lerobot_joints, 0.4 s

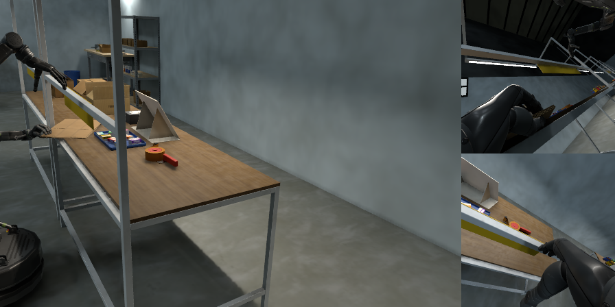R joints 133 67 -83 107 -91 93 -140, 438 -322 1203, 9 0 -100, 100 0 9, 96, tips 15 -12 123, 21 106 124, 4 106 125, -13 107 122, -28 104 102. L joints -10 20 43 75 134 -95 -101, 308 400 785, 67 -68 -30, -21 22 -95, 4, tips 15 -39 124, 20 -58 125, 4 -59 125, -12 -58 122, -27 -55 109. Torso joints 243. Base. Camera 632 -2102 1491, 33 89 -32, 94 -33 5
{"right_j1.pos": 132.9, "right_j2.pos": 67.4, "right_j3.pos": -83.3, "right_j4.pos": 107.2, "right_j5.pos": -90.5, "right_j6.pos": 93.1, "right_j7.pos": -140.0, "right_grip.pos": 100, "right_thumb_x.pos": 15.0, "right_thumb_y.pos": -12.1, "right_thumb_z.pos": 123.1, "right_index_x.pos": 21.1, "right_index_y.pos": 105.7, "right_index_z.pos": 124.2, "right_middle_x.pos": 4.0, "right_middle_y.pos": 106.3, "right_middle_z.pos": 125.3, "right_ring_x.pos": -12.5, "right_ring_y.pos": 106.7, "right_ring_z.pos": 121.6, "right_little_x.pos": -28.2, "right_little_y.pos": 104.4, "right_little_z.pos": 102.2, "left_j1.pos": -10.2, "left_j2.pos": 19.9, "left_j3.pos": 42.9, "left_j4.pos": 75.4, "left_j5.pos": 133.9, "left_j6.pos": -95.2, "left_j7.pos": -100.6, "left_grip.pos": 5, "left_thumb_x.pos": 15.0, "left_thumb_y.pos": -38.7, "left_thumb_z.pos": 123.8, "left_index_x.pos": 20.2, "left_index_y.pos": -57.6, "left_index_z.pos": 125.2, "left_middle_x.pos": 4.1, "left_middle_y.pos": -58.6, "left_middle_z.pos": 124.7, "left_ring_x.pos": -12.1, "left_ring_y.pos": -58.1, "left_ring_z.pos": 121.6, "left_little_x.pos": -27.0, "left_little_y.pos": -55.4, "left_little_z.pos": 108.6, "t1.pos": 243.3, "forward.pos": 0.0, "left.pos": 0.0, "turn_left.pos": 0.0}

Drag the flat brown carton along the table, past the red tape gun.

{"right_j1.pos": 133.0, "right_j2.pos": 66.9, "right_j3.pos": -83.3, "right_j4.pos": 107.3, "right_j5.pos": -90.5, "right_j6.pos": 93.3, "right_j7.pos": -139.5, "right_grip.pos": 100, "right_thumb_x.pos": 14.9, "right_thumb_y.pos": -12.0, "right_thumb_z.pos": 123.1, "right_index_x.pos": 21.1, "right_index_y.pos": 105.6, "right_index_z.pos": 124.3, "right_middle_x.pos": 3.9, "right_middle_y.pos": 106.3, "right_middle_z.pos": 125.3, "right_ring_x.pos": -12.6, "right_ring_y.pos": 106.7, "right_ring_z.pos": 121.6, "right_little_x.pos": -28.2, "right_little_y.pos": 104.3, "right_little_z.pos": 102.2, "left_j1.pos": -10.1, "left_j2.pos": 20.1, "left_j3.pos": 42.9, "left_j4.pos": 74.9, "left_j5.pos": 133.9, "left_j6.pos": -95.3, "left_j7.pos": -100.5, "left_grip.pos": 0, "left_thumb_x.pos": 17.3, "left_thumb_y.pos": -58.7, "left_thumb_z.pos": 115.8, "left_index_x.pos": 19.9, "left_index_y.pos": -46.0, "left_index_z.pos": 121.0, "left_middle_x.pos": 4.8, "left_middle_y.pos": -53.1, "left_middle_z.pos": 122.7, "left_ring_x.pos": -11.7, "left_ring_y.pos": -54.9, "left_ring_z.pos": 120.6, "left_little_x.pos": -27.0, "left_little_y.pos": -55.0, "left_little_z.pos": 108.5, "t1.pos": 243.3, "forward.pos": -27.3, "left.pos": -105.5, "turn_left.pos": 0.0}
